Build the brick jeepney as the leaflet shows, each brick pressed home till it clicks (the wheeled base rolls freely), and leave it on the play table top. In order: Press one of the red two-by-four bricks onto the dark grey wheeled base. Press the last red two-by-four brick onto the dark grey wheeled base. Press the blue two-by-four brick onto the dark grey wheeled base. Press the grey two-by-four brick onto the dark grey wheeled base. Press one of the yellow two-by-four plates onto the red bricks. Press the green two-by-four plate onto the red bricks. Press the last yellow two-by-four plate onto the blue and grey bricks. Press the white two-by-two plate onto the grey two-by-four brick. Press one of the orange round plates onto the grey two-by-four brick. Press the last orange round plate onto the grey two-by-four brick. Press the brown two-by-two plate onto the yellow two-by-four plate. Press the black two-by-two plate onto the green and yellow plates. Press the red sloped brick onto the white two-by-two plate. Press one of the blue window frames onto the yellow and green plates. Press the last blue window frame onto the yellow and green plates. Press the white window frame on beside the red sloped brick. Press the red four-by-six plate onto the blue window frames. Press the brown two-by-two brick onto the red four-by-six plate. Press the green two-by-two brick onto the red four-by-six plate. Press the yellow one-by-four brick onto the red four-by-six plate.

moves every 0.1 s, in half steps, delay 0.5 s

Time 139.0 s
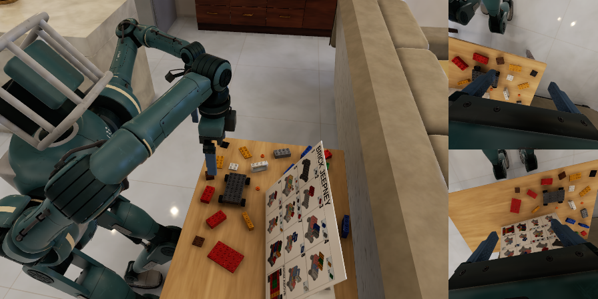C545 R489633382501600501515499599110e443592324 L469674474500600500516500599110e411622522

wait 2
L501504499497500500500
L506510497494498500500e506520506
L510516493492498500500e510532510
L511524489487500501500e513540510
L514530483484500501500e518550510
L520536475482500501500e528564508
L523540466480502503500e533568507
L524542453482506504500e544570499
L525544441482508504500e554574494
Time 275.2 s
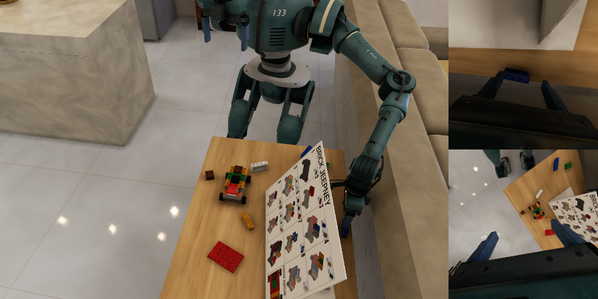C545 R496607467500600499587499451110e457566530 L586717391499600500530501595077e621640453

L501520501500498500500
L504538501500498500494
L503542500
L500534500
L500522500
L500510500
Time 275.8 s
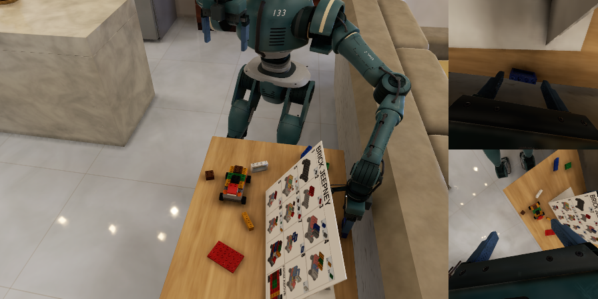C545 R496607467500600499587499451110e457566530 L586717389499600499530501595077e620640453

hold
L500500500
L500500500500500500460
L500500500500500500460
L500500500500500500460
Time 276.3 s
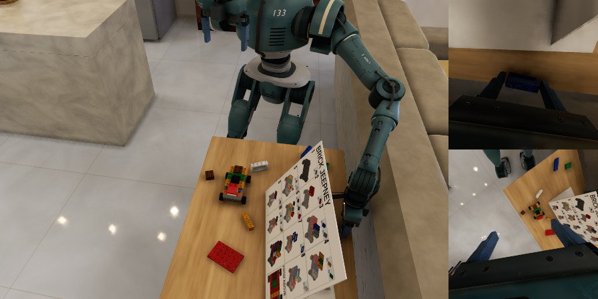C545 R496607467500600499587499451110e457566530 L586727389499600499529501596071e617645453

L500500500500500500460
L500500500500500500490
L500500500500500500490
L500500500500500500490
hold
hold
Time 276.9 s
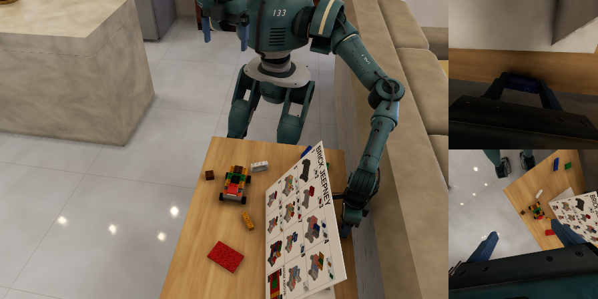C545 R496607467500600499587499451110e457566530 L586727389499600499529501596063e617645453

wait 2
L501482510
L504464521
L509462542
L510472564
L513482578
L513488581
L514492579
L514494579
L513494581
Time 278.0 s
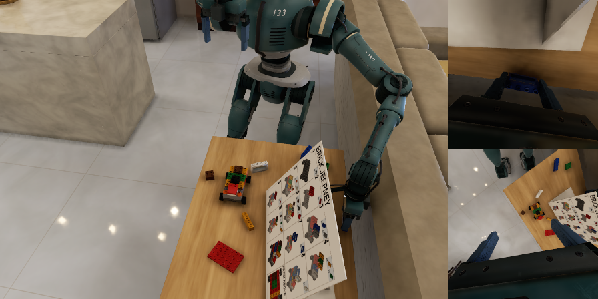C545 R496607467500600499587499451110e457566530 L587720397499600499529502596063e628640458

L513492581
L513492581
L509490579
L496488578
L482484575
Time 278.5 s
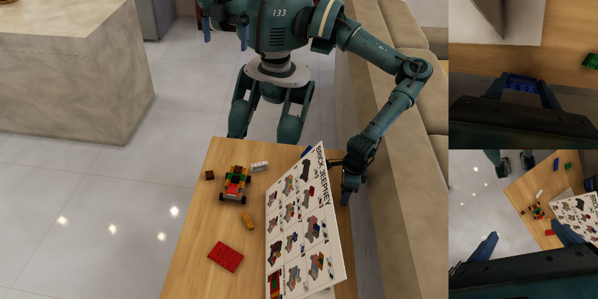C545 R496607467500600499587499451110e457566530 L590717419499600499529501596063e642633468

L462478567501500499500
L441474557501502499500
L421470543501508499500
L408468533501512501500e456532453
L402472524501514501500e443532444
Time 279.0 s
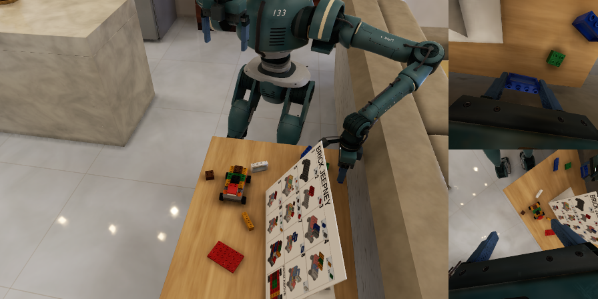C545 R496607467500600499587499451110e457566530 L591714441498600499529501596063e650626476

L397474516500516500500
L395480509500514500500
L395486500500508500500
L395490492
L392494486499498501500
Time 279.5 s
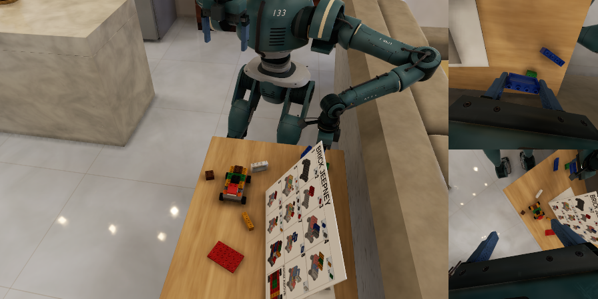C545 R496607467500600499587499451110e457566530 L572706454499600500535500594063e641632467

L395498478499492501500
L398498472499488501500e402512473
L401500466500484503500e404506480
L402504459500482503500
L412512455499482501500
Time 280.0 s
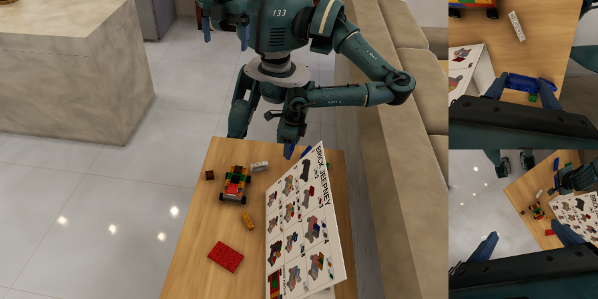C545 R496607467500600499587499451110e457566530 L543702454499600501543500590063e616643452

L428522459499484501500
L453528473499490501500
L479530487500496500500
L494520494500498500500
L500508497
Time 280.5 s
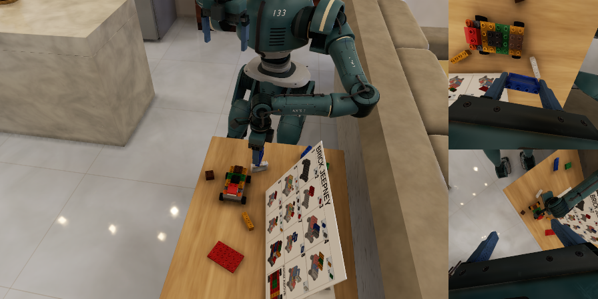C545 R496607467500600499587499451110e457566530 L516702444499600500530500595063e589646447

hold
hold
hold
hold
hold
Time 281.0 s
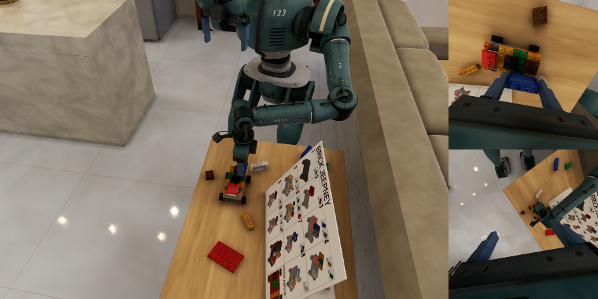C545 R496607467500600499587499451110e457566530 L507708439499600500523500597063e582648448

L500506500
L500512500
L499514501
L499510501
L497506500
L497508500
L500512500
L501516501
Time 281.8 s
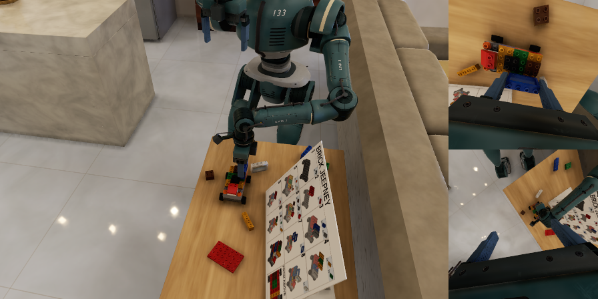C545 R496607467500600499587499451110e457566530 L507710439499600500523500597063e582649448

L504524501
L504526501
hold
hold
L503514500
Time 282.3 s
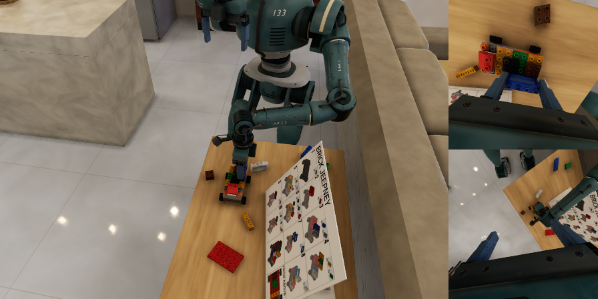C545 R496607467500600499587499451110e457566530 L507712439499600500523501597063e581650449

L501504501
L500502500
hold
hold
hold
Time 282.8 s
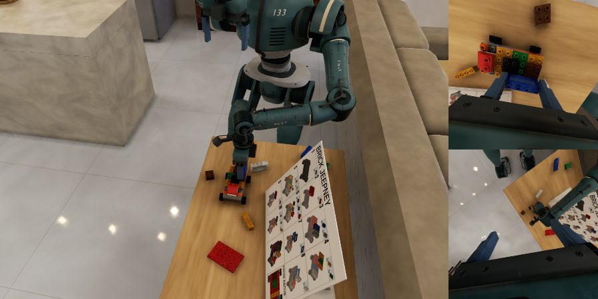C545 R496607467500600499587499451110e457566530 L507712439498600500523501597063e581650449

hold
L501500501500500500510
L501500501500500500508e503494497
hold
L499500499
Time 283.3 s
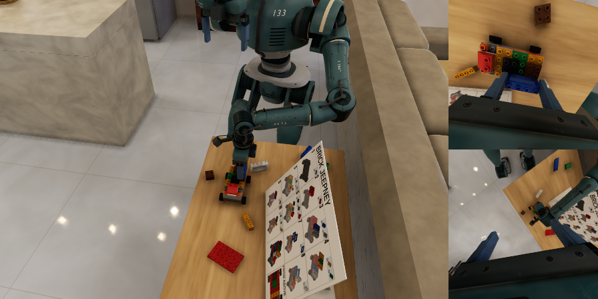C545 R496607467500600499587499451110e457566530 L507712439499600500523501597063e581650449

hold
hold
hold
L500482500
L500464500
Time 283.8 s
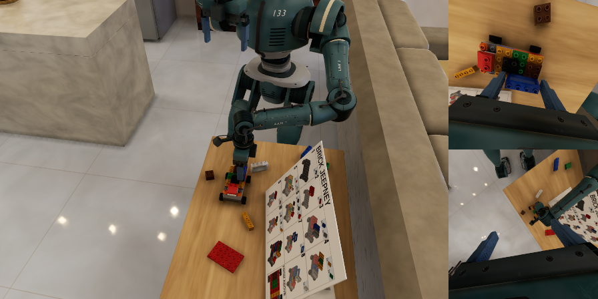C545 R496607467500600499587499451110e457566530 L507712439499600500523501597071e581650448

L500446500
L500438500
L500448500
L500468500
L501486499
hold
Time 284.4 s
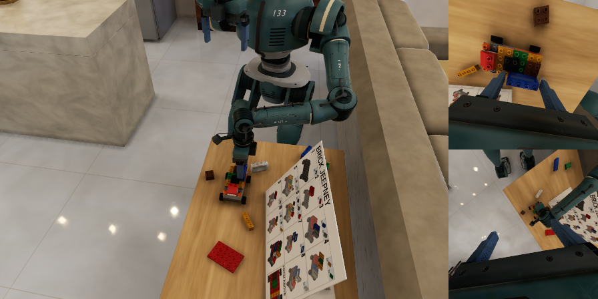C545 R496607467500600499587499451110e457566530 L507707439499600500523501597071e582647448

hold
hold
hold
B500498501
B500495503
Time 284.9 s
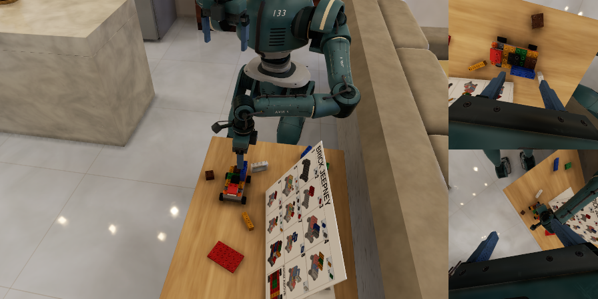C545 R496607467500600499587499451110e457566530 L507697439499600499523501597071e582644446

L499500501 B500491504
B499488506
B499486507
B499484508
B500481510
B500478511
B499476512
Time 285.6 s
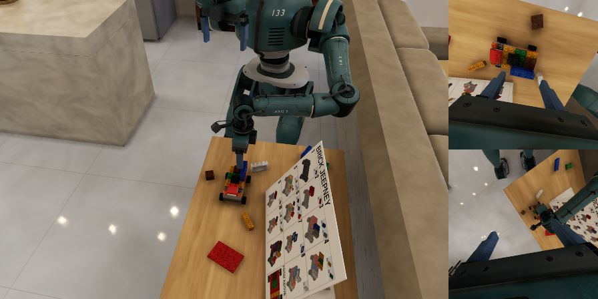C545 R495607467500600499588499452110e456566531 L506698439499600500523501597071e581644448

B499474513
B499472515
B499470516
B499468516
B499467517
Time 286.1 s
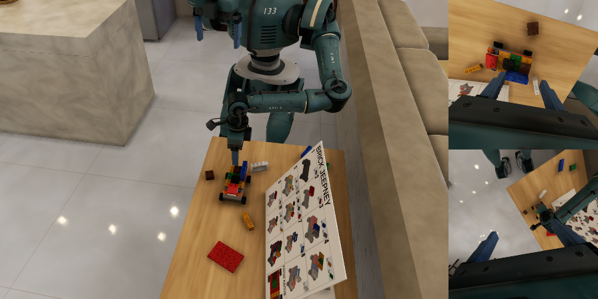C545 R489607471500600499589499455110e447566533 L501698444499600500519501598071e575644456

B499465517
B500464518
B500463519
B499462520
B499462520
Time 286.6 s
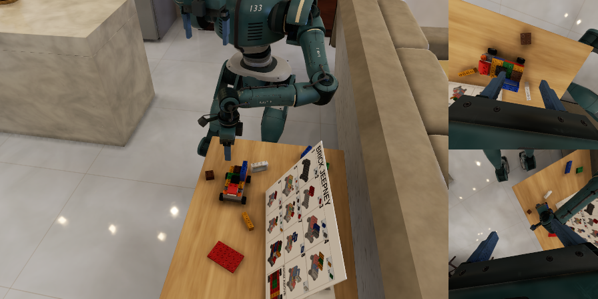C545 R480607476500600499592499460110e434566536 L494698450499600499513501599071e567644466

B499461520
B499461520
B499460520
B499461519
B499461520
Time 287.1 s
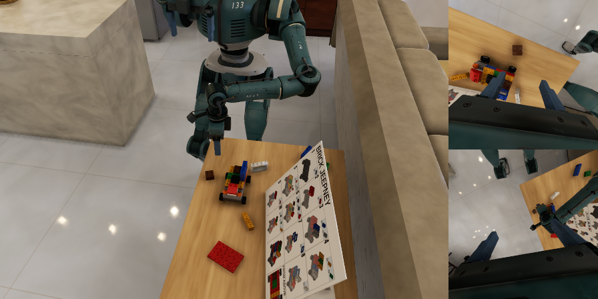C545 R468607482500600499594499467110e418566538 L484698457499600499506501600071e556644479

B499462520
B499463519
B499464518
B499465518
B499466517
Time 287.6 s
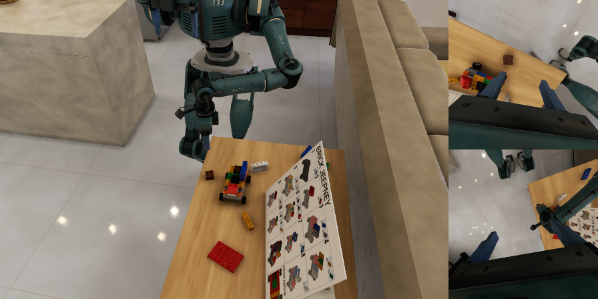C545 R456607487500600499597499474110e401566539 L473698463499600499498501600071e543644490

B499468516
B499469516
B500471515
B500473513
B499476512
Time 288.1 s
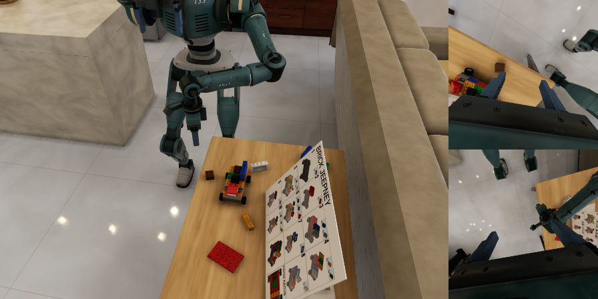C545 R444607491501600499598499482110e385566539 L463698468499600499491501600071e531644500

B499478511
B499481510
B499483509
B500485508
B500488506
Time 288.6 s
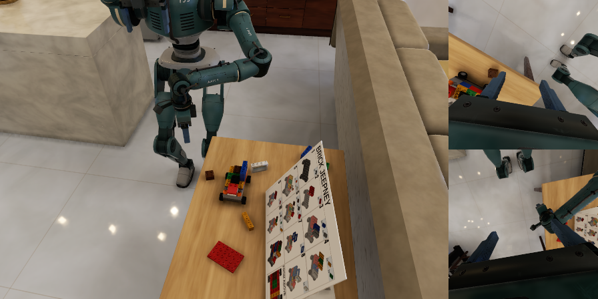C545 R433607493501600500599499487110e373566538 L454698472499600499485501599071e520644507

B500491504
B500494503
hold
B501499502
B506497504
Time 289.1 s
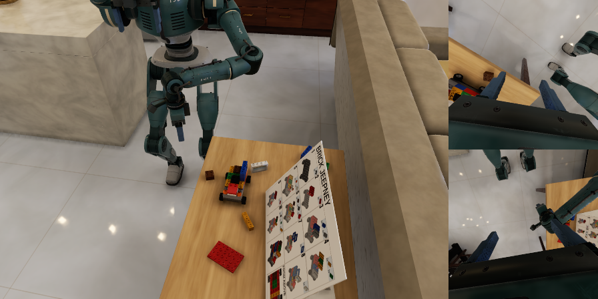C545 R428607495501600499600499491110e366566537 L449697474499600499482501598071e514644511

B514494508
B523491512
B531488516
B538486520
B544484524
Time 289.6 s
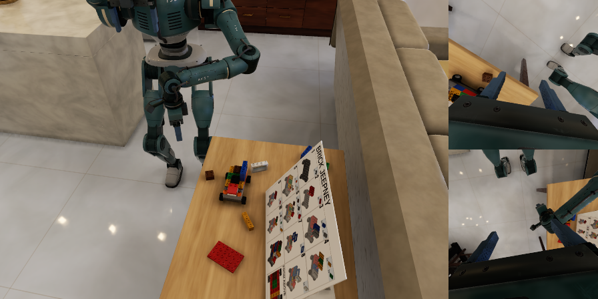C545 R427607495501600499600499492110e365566536 L448697474499600499481501598071e513644511

B550482527
B555480529
B559478531
B562478533
B564477535
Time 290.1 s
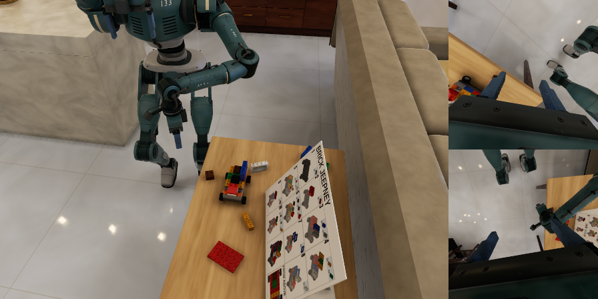C545 R425607479501600499600499497110e361566514 L448697460499600499475501597071e511644500

B566477535
B566477535
B563478534
B561478533
B558479531
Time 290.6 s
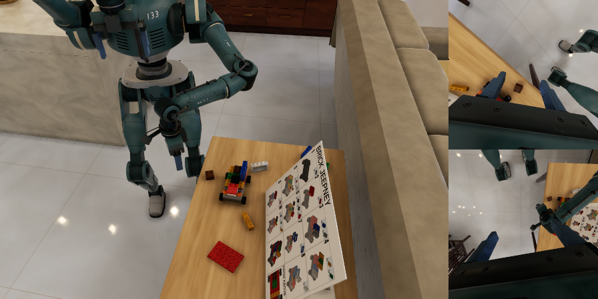C545 R426607448501600500600499509110e359566474 L451697432499600499464501593071e509644478

B555480529
B549482526
B543484524
B536487520
B529489516
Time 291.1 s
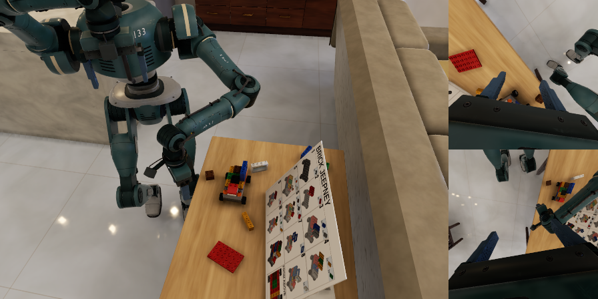C545 R432607415501600500598499522110e361566432 L459697401499600499452501588071e510644455

B522492512
B514495507
hold
hold
hold
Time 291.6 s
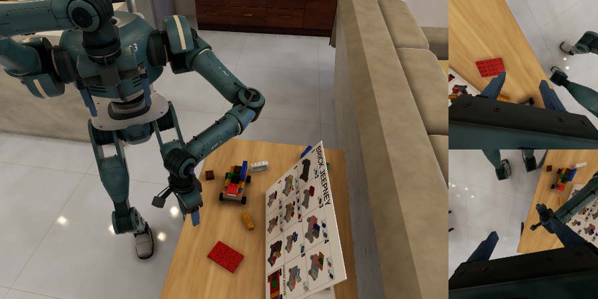C545 R438607391501600500595499531110e366566405 L466698381499600499444501583071e512644441

hold
hold
hold
hold
L514492514500502500500
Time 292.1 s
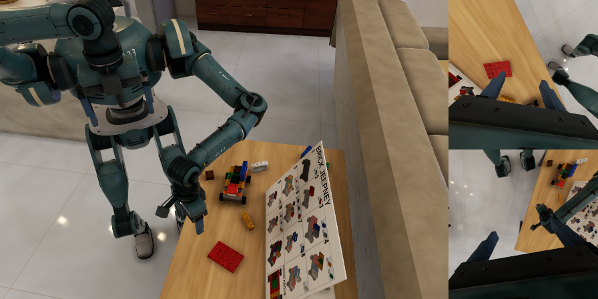C545 R440607387501600500595499533110e367566401 L468697377499600499443501582071e512644438

L533486530500504500507
L552484547500508500500
L569486561500510500500
L576490568500514500500
L578494569501518501500
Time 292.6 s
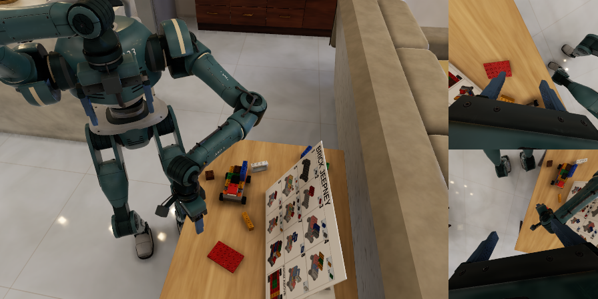C545 R440607387501600500595499533110e367566401 L468697377499600499443501582071e513644439

L575498569503524500500e548478585
L578500569501526499500e541474586
L578502569500530500500e534474590
L576504568500532500500
L575506569501534499500
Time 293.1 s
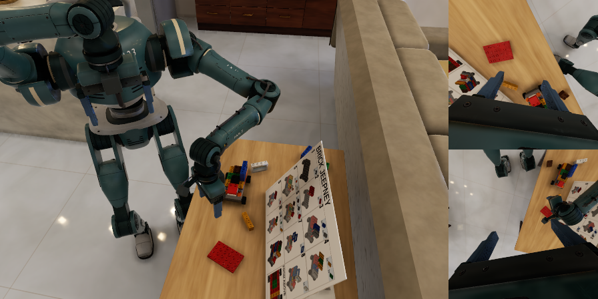C545 R440607387501600500595499533110e367566401 L485694393499600498452501587078e528641458

L576506568501536499500
L578508569500538500500
L578510569500538500500
L576512571503538500500
L578514569503538500500
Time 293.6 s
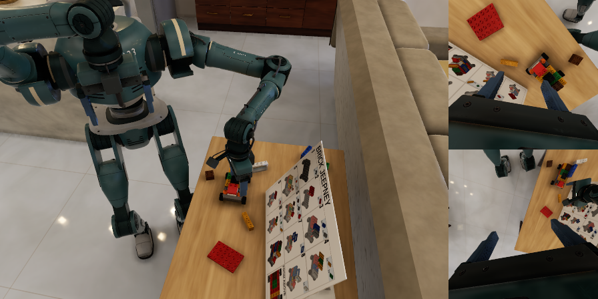C545 R440607387501600500595499533110e367566401 L505694412499600498477501597078e536634484

L576516568500538500500
L578516569500538500500
L576518568500536500500
L575520566501534499500
L575524566501530499500
